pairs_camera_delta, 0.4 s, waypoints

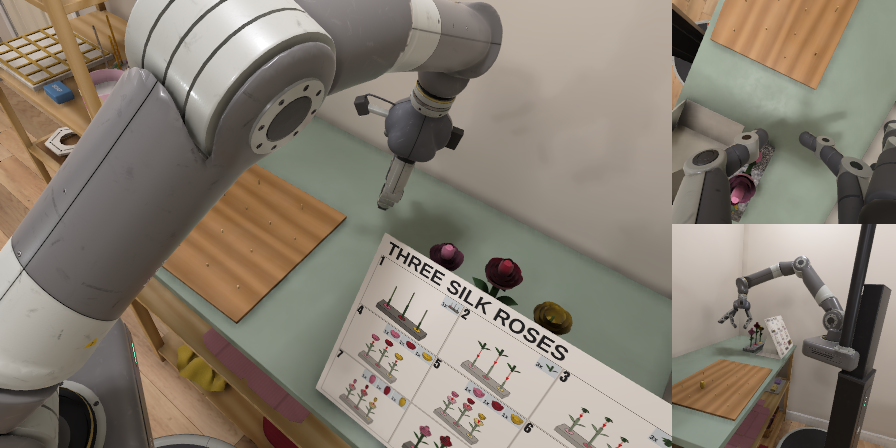R 93 -66 807, -23 60 77, 27 -72 64, 41, tips 0 -33 176, 30 124 157, 0 31 178, -30 124 157. Camera 764, 3 -67 -74

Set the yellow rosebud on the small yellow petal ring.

position x=-113 y=-49 z=+77 rotation rx=+0.2 ry=-0.1 rz=+0.0 grip=+1 thumb thumb_x=+0 thumb_y=-1 thumb_z=-1 index index_x=+0 index_y=+0 index_z=+0 middle middle_x=+0 middle_y=+0 middle_z=+0 ring ring_x=+0 ring_y=+1 ring_z=+0
